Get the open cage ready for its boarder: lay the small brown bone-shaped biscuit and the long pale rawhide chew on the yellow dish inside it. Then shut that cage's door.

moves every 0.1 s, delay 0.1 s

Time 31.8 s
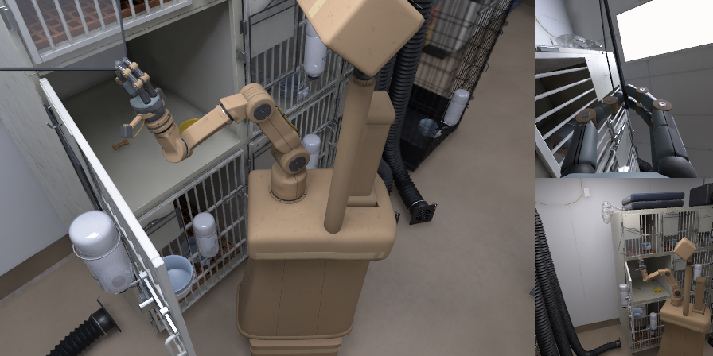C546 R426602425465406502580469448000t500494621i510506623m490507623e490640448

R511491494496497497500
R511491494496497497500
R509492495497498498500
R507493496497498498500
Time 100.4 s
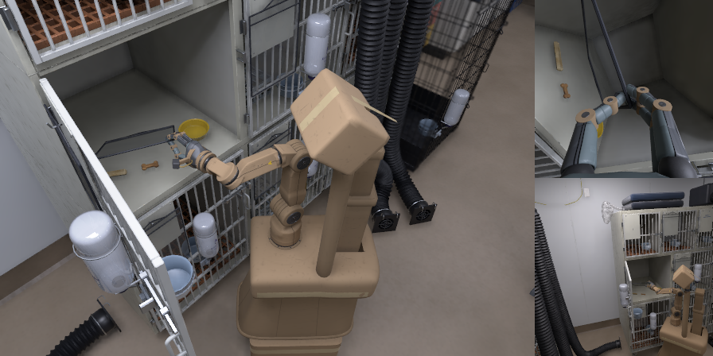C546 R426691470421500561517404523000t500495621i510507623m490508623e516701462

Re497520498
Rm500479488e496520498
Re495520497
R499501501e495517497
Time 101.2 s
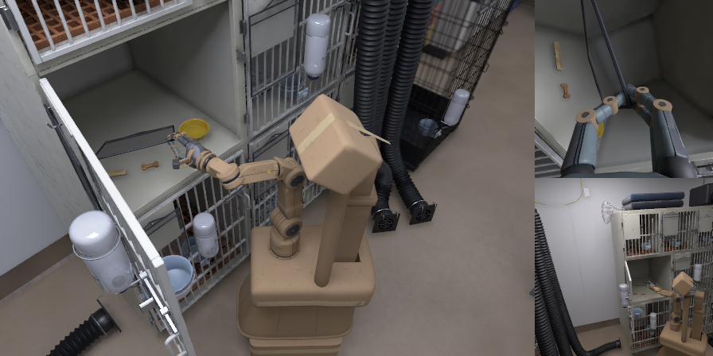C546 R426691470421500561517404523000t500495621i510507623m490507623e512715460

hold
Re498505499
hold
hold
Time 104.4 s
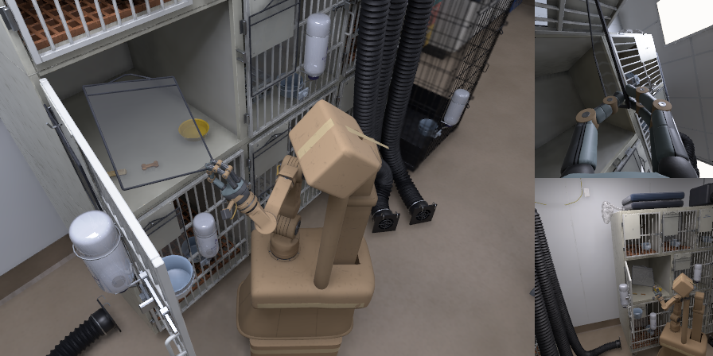C546 R461676430440422518572437470000t500494622i510506623m490507623e516718469

R506475489507499507500
R504478492506499506500
R503484496504499505500
R501490499
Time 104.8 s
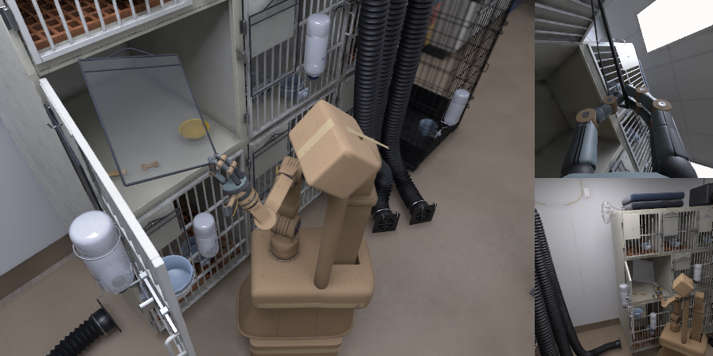C546 R464665425448415510578448466000t500494622i510506623m490507623e515718468

R499495500501500501500
hold
hold
hold
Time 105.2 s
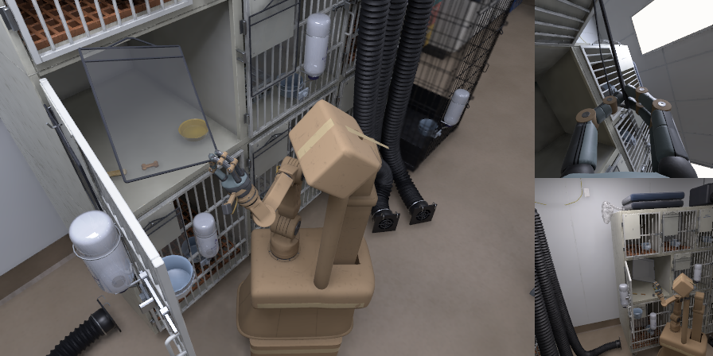C546 R465663424450414509579450465000t500494622i510506623m490507623e515718468

hold
hold
R498500502
hold
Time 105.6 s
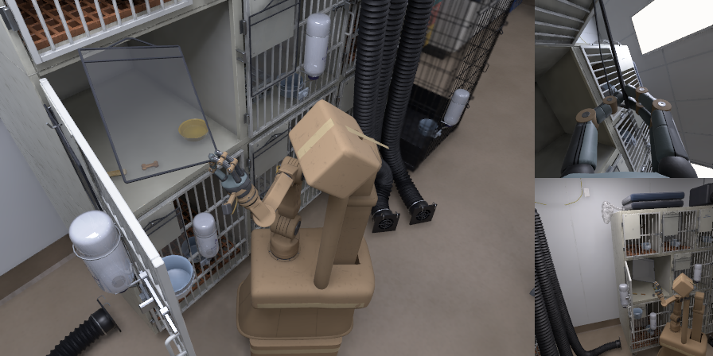C546 R464663424450414509579450465000t500494622i510506623m490507623e515718468

hold
hold
R499499501
R499496501
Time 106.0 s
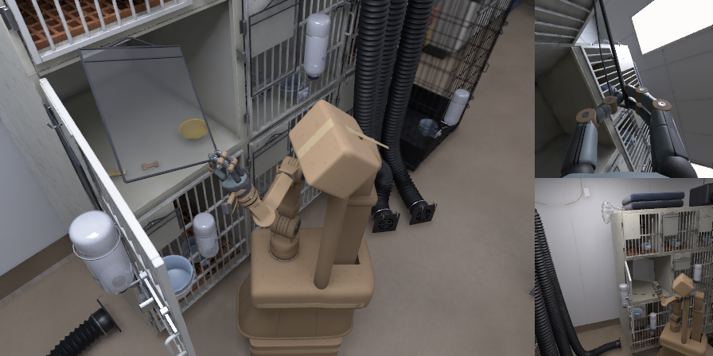C546 R464663424449414509579450465000t500494622i510506623m490507623e516718468

R499492502e500493500
R499489502e500487500
R499486502e500484500
R498482501e500482500
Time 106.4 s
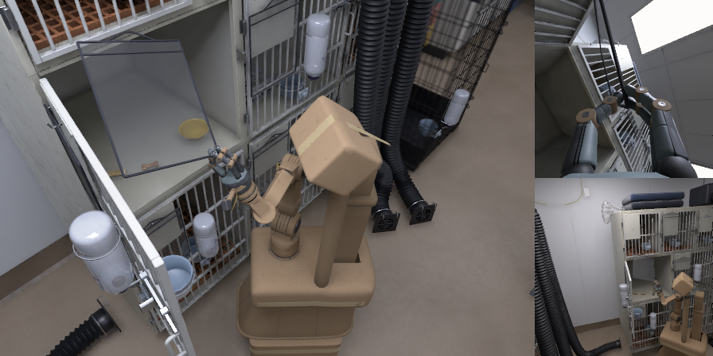C546 R465658424450414509579450465000t500494622i510506623m490507623e516713468

R498478501e500480499
R499476501e500479499
R499476501e500479500
R499477501e500479500
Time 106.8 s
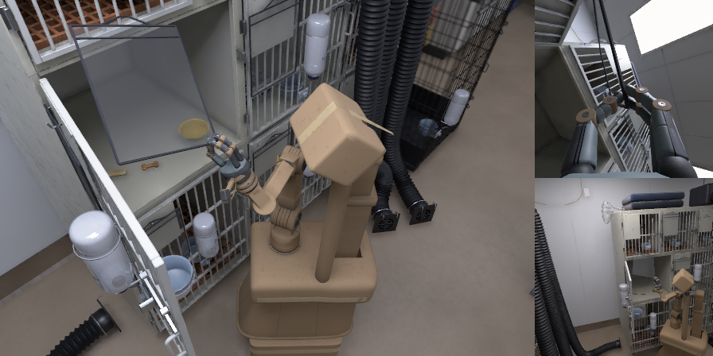C546 R465648424449414509579450465000t500494622i510506623m490507623e515704467

R499478501e500479500
R499479502e500479500
R498479502e500479500
R498479501e500479500
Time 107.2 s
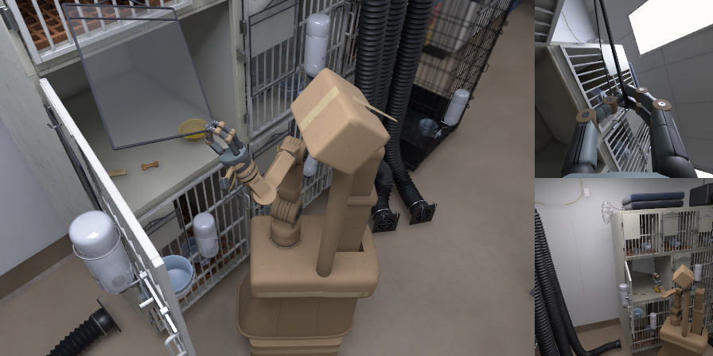C546 R465638424449414509579450465000t500494622i510506623m490507623e515695468

R499479501e500479500
R499480501e500479500
R499479502e500479500
R498480502e500479500
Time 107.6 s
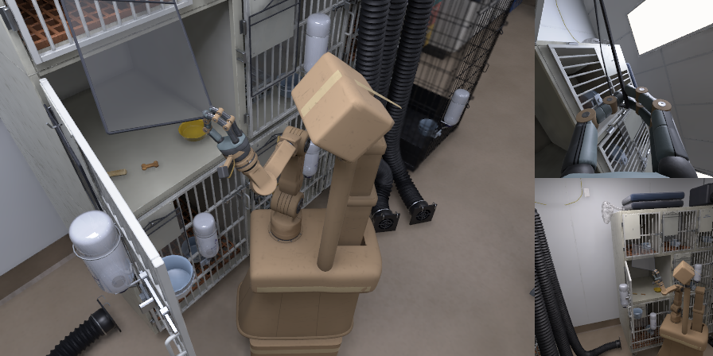C546 R465628424449414509579450465000t500494622i510506623m490507623e515685468

R498479501e500479500
R499479501e500479500
R499479501e500479500
R498480502e500479500
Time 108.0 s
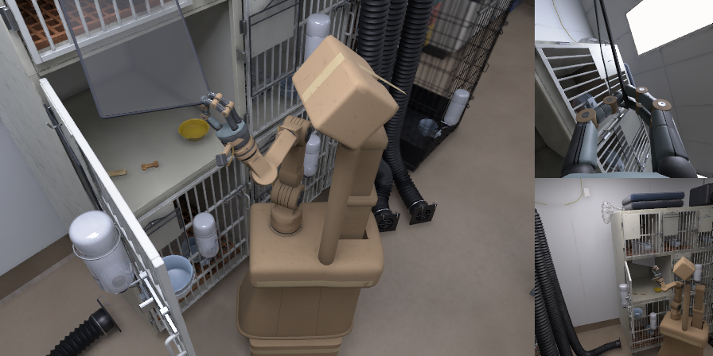C546 R465620424449414509579450465000t500494622i510506623m490507623e515676468

R498479502e500479500
R499478501e500479500
R499479501e500479500
R498480501e500479500
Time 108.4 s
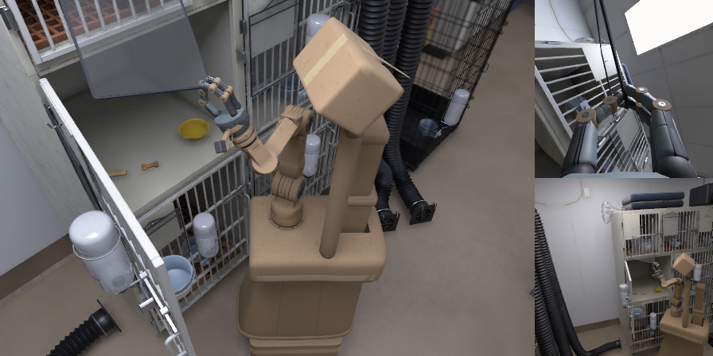C546 R465611424449414509579450465000t500494622i510506623m490507623e515667468

R498479502e500479500
R499479502e500479500
R499480502e500479500
R498479501e500479500
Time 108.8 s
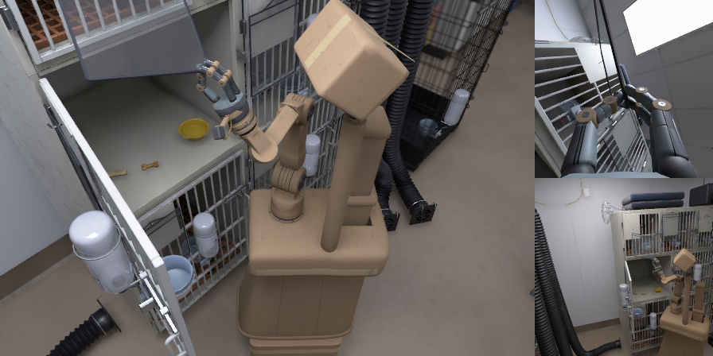C546 R465601424450414509579450465000t500494622i510506623m490507623e516657468

R498478501e500479499
R498479501e500479500
R499480502e500479500
R499479502e500479500
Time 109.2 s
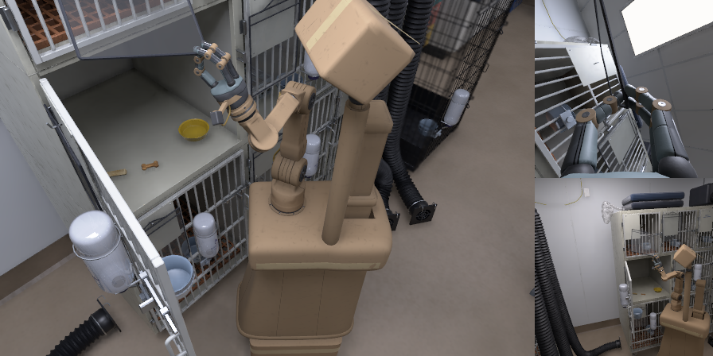C546 R465592424449414509579450465000t500494622i510506623m490507623e515648468

R498479502e500479500
R498481501e500479500
R498484501e500479500
R498488501e500483500
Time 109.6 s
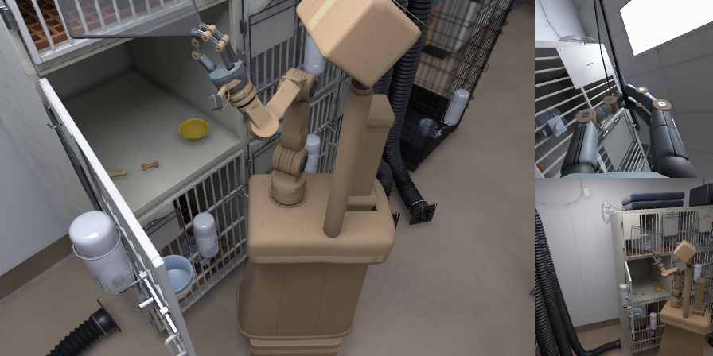C546 R465584424449414509579450465000t500494622i510506623m490507623e516639468

R499491502e500490500
Re500496500
R498498502
hold
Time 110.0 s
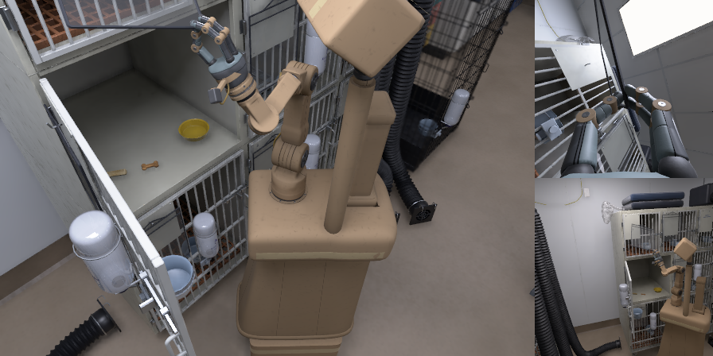C546 R465582424450414509579450465000t500494622i510506623m490507623e516636468

hold
hold
R497497499499499500500
R495494496498498500500
R493489491497498499500
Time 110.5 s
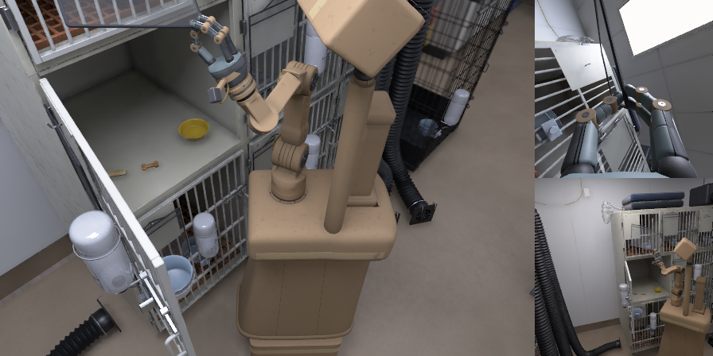C546 R464581424449414509580449467000t500494622i510506623m490507623e515636466

R490485487496497499500
R488482485496496499500
R488481484496496498500
R488482485495496498500
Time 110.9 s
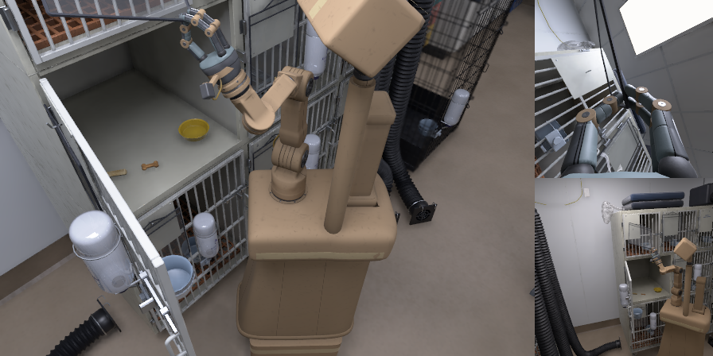C546 R460574417447416512580446474000t500494622i510506623m490507623e510636456

R487484486495496499500
R486492490496496499500
R485500495497497499500
R486505500498498500500
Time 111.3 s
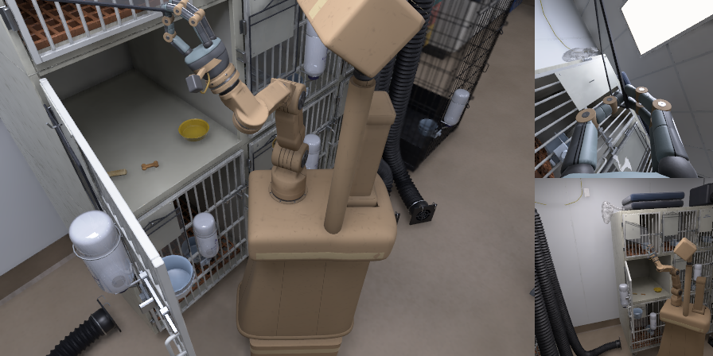C546 R455569411444418515580442482000t500494622i510506623m490507623e506637447

R489507503499499500500
R492506503
R495503502
hold
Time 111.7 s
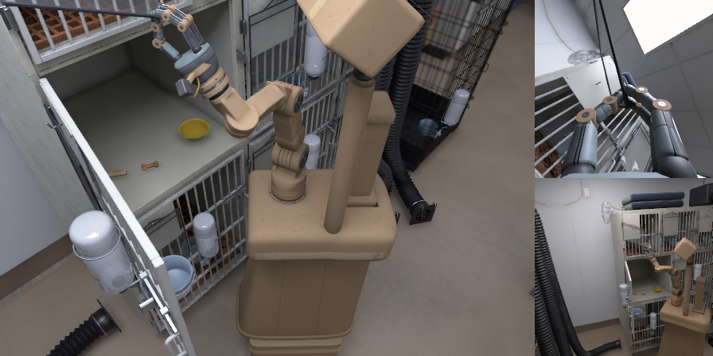C546 R451572411444419515580442484000t500494622i510506623m490507623e505637447

hold
R499500502
hold
R498500502
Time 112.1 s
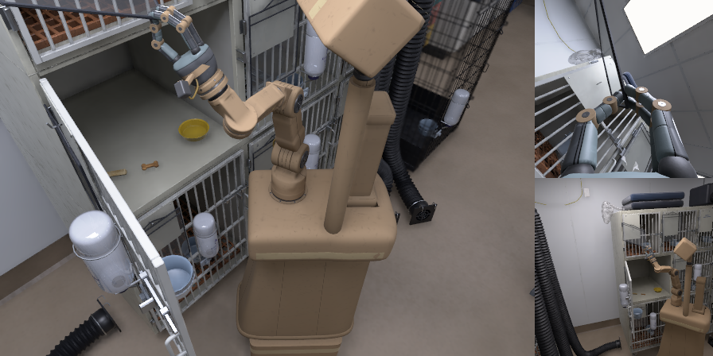C546 R451572411444419515580442484000t500494622i510506623m490507623e505637447

R497502502
R496504502
R495506502
R494508502
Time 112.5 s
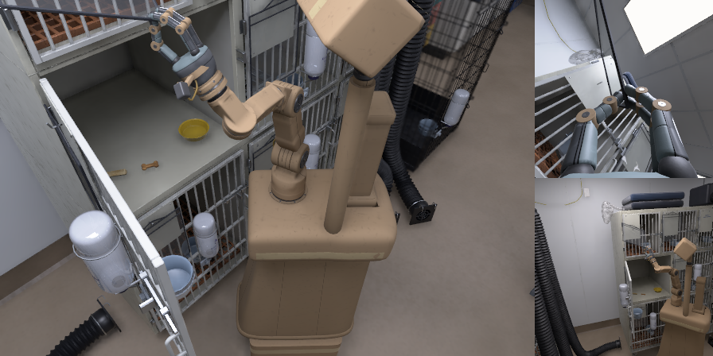C546 R450573412444419515580442484000t500494622i510506623m490507623e505637448

R493510502
R493510503
R495509503
R496508503
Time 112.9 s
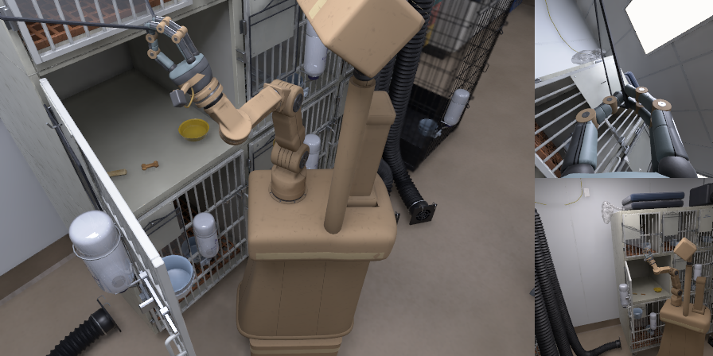C546 R448577412444419515580442484000t500494622i510506623m490507623e505637448

R497508504
R497508504
R497507503
R497506502
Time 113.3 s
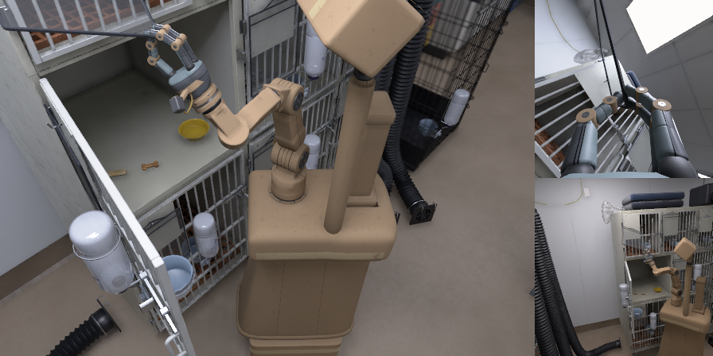C546 R447581413444419515580442484000t500494622i510506623m490507623e506637449

R497504502
hold
hold
hold
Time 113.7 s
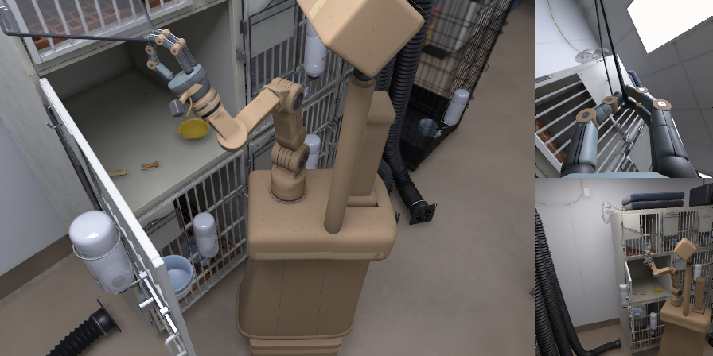C546 R446582413444419515580442484000t500494622i510506623m490507623e505637449

R498503504501500499500
R496506506502500499500
R494510510504500498500
R492514513506501496500
R492516516506502496500
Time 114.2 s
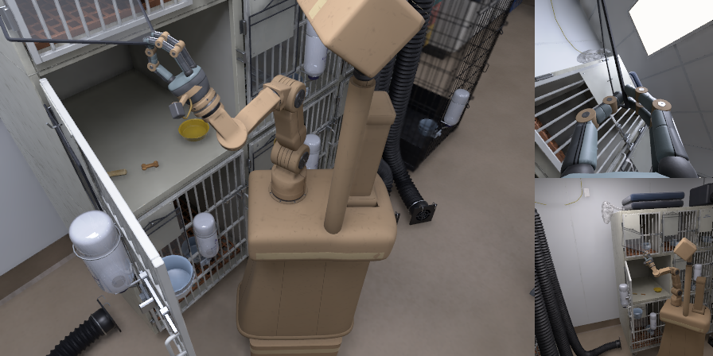C546 R445586415442419511578441481000t500493622i510505623m490506623e508636454

R491516516506502496500
R490515516507502497500
R490514517508502499500
R490514518508501501500
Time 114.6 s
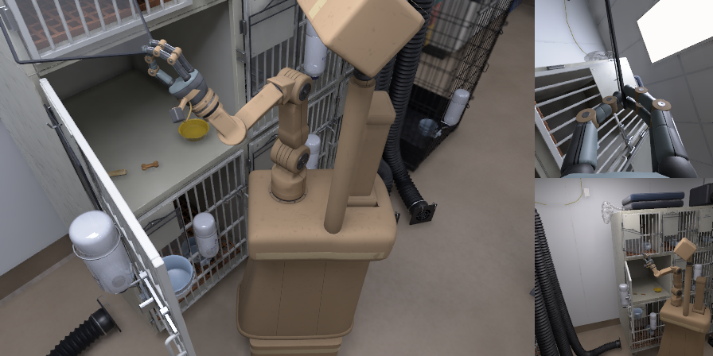C546 R441593422439421504575440472000t500493622i510505622m490506623e512635460

R490513518508501502500
R490512518508502502500
R490512519508502502500t500519489i500480487
R490511520508502502500
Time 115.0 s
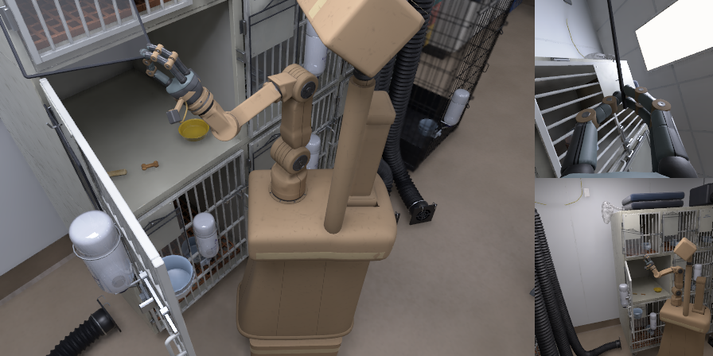C546 R438599429441419495576447463000t500493622i510505622m490506623e515636461

R489511520508502502500
R489510520507502502500
R490509521507502501500
R490508521508502501500
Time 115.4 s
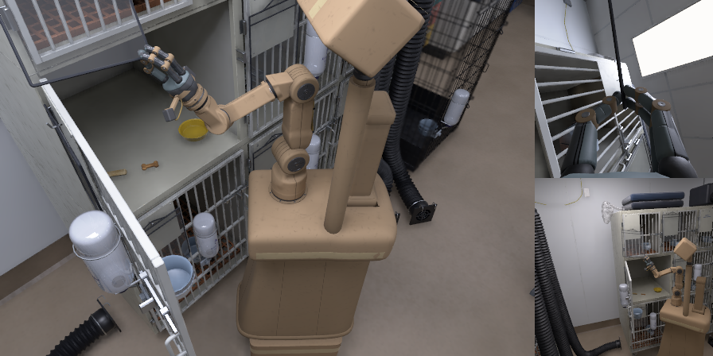C546 R434603437443419487577454455000t500493622i510505622m490506623e515636460

R490508521508502502500
R489508522508502502500
R489506522508502502500
R490505522508502502500
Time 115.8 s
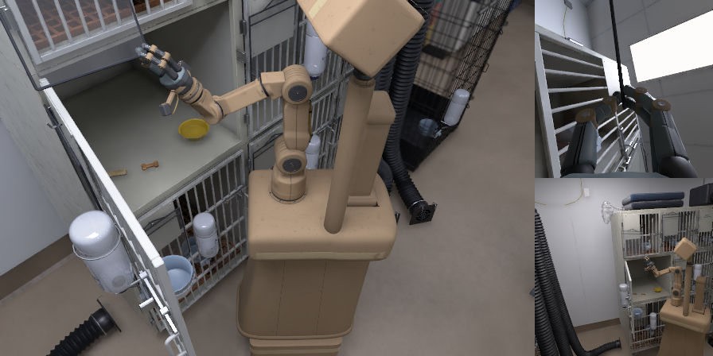C546 R430607446445419477576463447000t500493622i510505622m490506622e510635459

R490505522507502502500
R490504523507502502500
R490503523508502502500t500520489i500481488
R491503523508503502500
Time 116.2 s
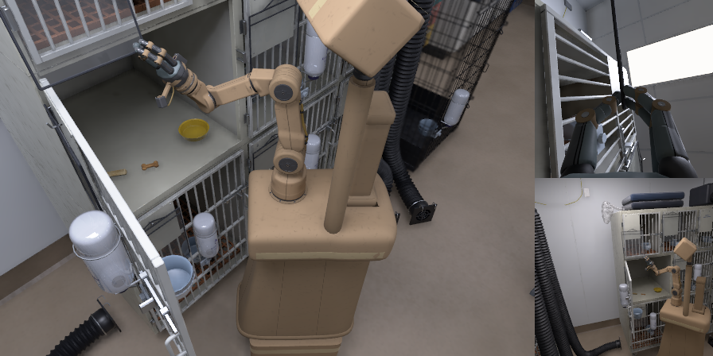C546 R426609455447421469576472441000t500493622i510504622m490506622e504636462

R492502521507503502500
R494501515505502501500
R496501510502501501500
hold
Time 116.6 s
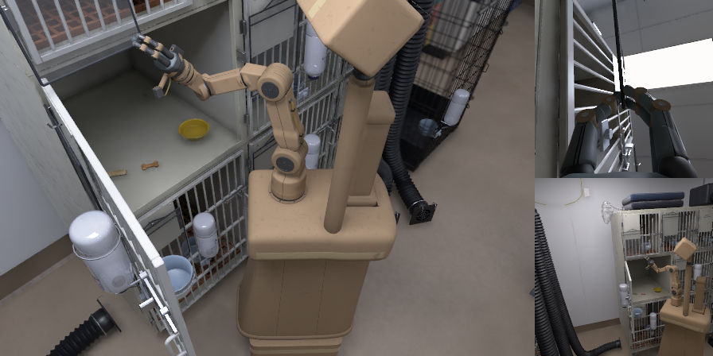C546 R423609462448423463575480436000t500493622i510504622m490506622e499637464

R499501502500500500500
R499501502
hold
hold
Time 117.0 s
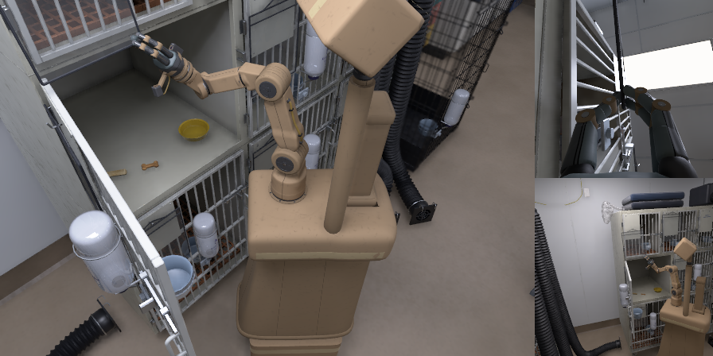C546 R423609463448423463575481436000t500493622i510504622m490506622e499637465

hold
Rt500511495i500490495m500490495
Rt500501500i500499500m500499500
R500500501t500499500i500501500m500501500
R500500500t500499500i500501500m500502500
R500500500500501500500t500501499i500499499m500499499
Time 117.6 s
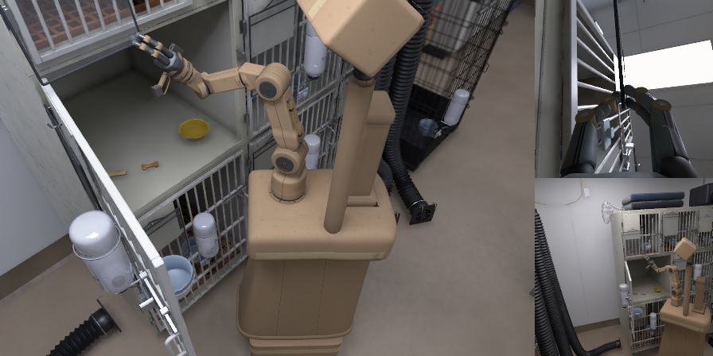C546 R423609463448423463575480436002t500491623i510506623m490507623e499637465

R499500501500502500500t500500499i500500499m500500499
R499500502499503500500t500495499i500505499m500504499
R498500502499505499500t500488499i500513500m500512500
R498500502499507499500t500494500i500507501m500506501
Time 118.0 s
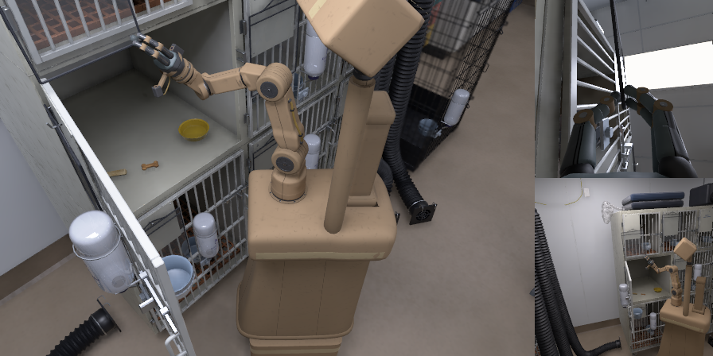C546 R423609463447423466572480434007t500488622i510508622m490510622e500637464

R498501502499507499500t500493500i500509501m500508501
R497501502499506499500
R497500503499506499500t500492500i500510500m500510500
R497500503499507499500t500496500i500505500m500505500
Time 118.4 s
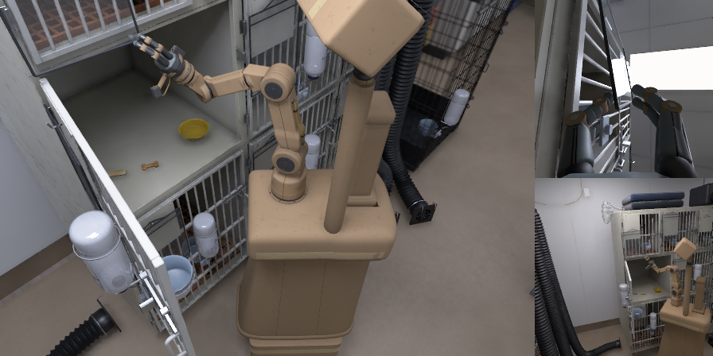C546 R422609463443423472565478427024t500480622i510518623m490519623e502636463

R497500503499507499500t500492500i500509500m500509500
R495500504497507498500t500493500i500507500m500507500
R492502506495507496500
R490503507495506494500
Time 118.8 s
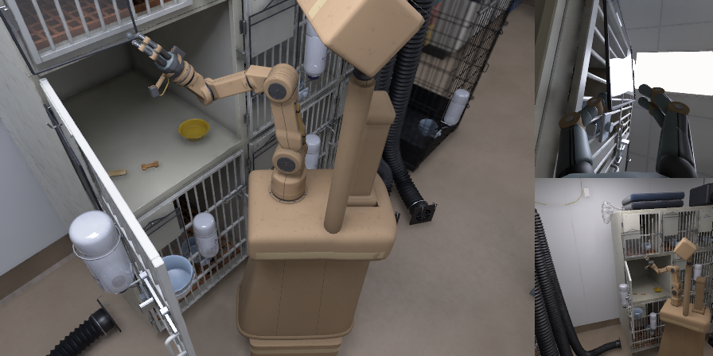C546 R420609464438424481556474421042t500471622i510527623m490528623e504636461

R490502508495506493500
R490503509495505495500
R491504509497503497500
R495507509
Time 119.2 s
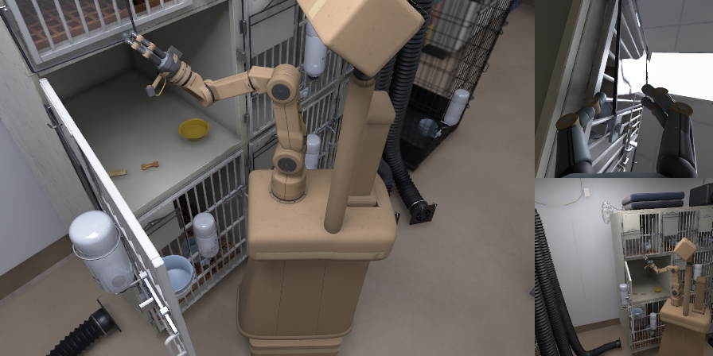C546 R416611468431428492547464419045t500470622i510529623m490529623e504636461

R501512508
R506516507
R510518505
R512516504
